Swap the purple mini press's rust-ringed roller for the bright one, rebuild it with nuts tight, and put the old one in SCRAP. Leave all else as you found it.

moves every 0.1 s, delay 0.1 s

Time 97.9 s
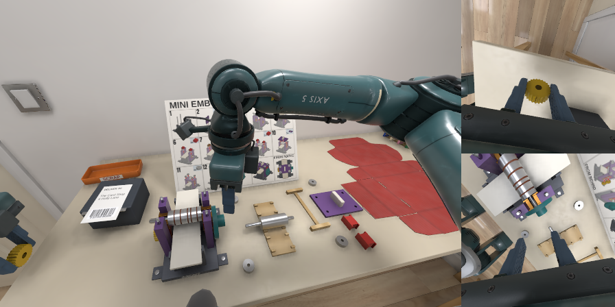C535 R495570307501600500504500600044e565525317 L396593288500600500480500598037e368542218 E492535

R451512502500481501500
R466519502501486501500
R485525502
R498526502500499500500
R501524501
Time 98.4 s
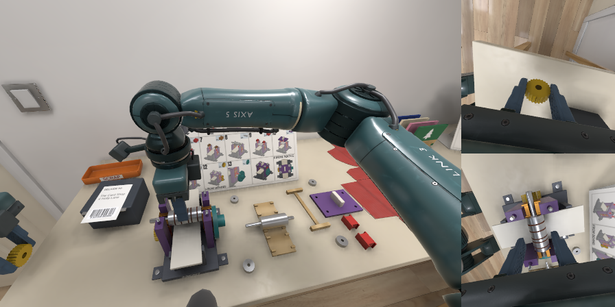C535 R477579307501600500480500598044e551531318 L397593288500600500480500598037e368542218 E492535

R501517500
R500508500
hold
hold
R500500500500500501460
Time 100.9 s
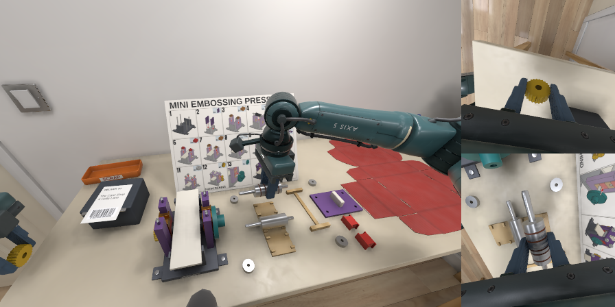C535 R527589329500600499479501598031e599540308 L396593288500600500480500598037e368542218 E492535

R502512500
R500503499
hold
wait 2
R499507500
R499515500
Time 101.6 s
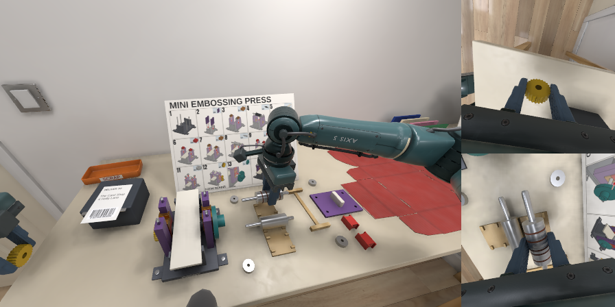C535 R527593329500600500479500598031e600542308 L396593288500600500480500598037e368542218 E492535

R500518500
R500516500
R500514500
R500511500
R500506500
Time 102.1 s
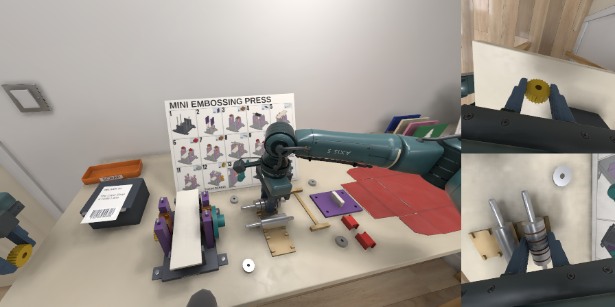C535 R527602329500600500479500598031e599546308 L396593288500600500480500598037e368542218 E492535

hold
hold
R500501499499500500510
R500501499499500500508
hold
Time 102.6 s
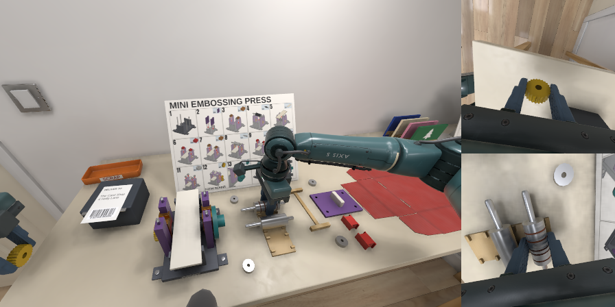C535 R527604329500600500479500598037e600547308 L396593288500600500480500598037e368542218 E492535

hold
R500495500
R500486500
R500478500
R500474499
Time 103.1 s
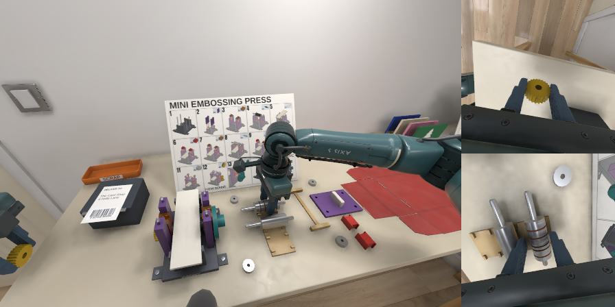C535 R527600329500600500479500598039e600546308 L396593288500600500480500598037e368542218 E492535

R502476490
R505483475
R506493470
R505501476
R502504486
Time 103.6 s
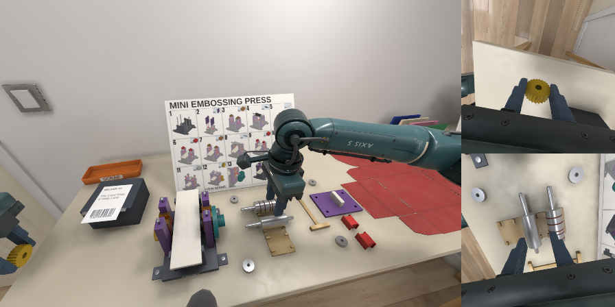C535 R529591319500600500479500598039e603542306 L396593288500600500480500598037e368542218 E492535

hold
R500501499
hold
hold
R500507500500501500500e502498499
R500515500e502503499 Le500501500
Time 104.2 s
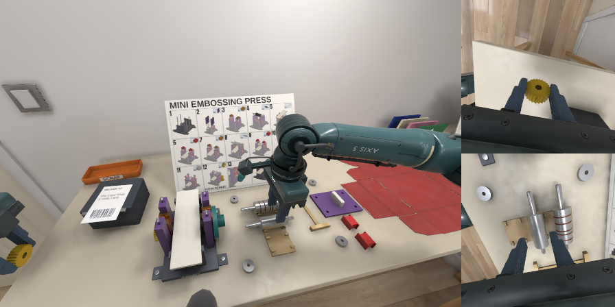C535 R530593317500600500480500598039e604542305 L397593288500600500480500598037e368542218 E492535

R500519500
R500520500501500500500
R500518500
R500514500
R500508500
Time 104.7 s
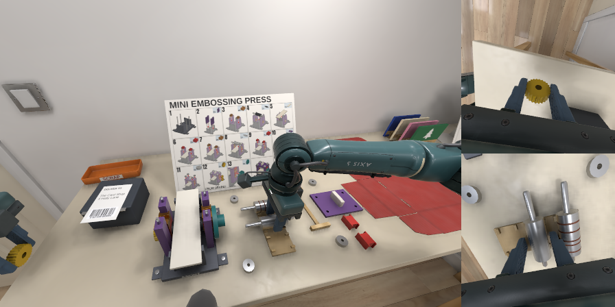C535 R530602317500600501480500598039e604546305 L396593288500600500480500598037e368542218 E492535

hold
hold
hold
R500500500500500500461
hold
hold
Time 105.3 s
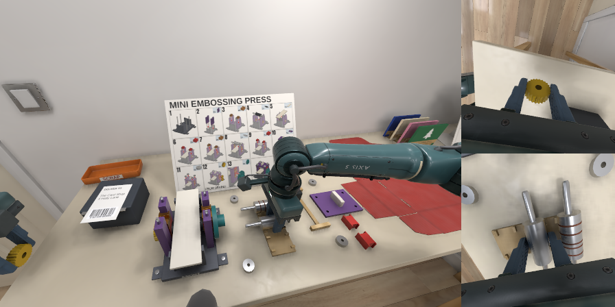C535 R530603317500600501480499598032e604547305 L397593288500600500480500598037e368542218 E492535

hold
R500494500
R500483500
R499471500
R498461500
